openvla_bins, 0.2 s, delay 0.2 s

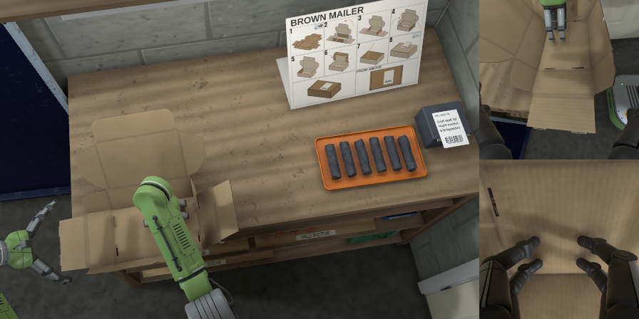R -206 164 1406, 0 31 95, -98 17 -6, 50, tips 18 -33 147, 18 33 146, -18 33 147, -18 -33 147. L -465 217 1302, 73 -7 68, 25 95 -17, 126, tips 18 101 127, 18 -102 129, -18 -101 129, -18 102 129. Base. Camera 2204, -1 -37 -93

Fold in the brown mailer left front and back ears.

128 128 129 128 128 128 102 128 128 128 128 128 128 128 128 128 128 128 128 136 137 143 123 133 116 255 128 128 128 128 128 128 128 128 128 128 128 128 128 128 128
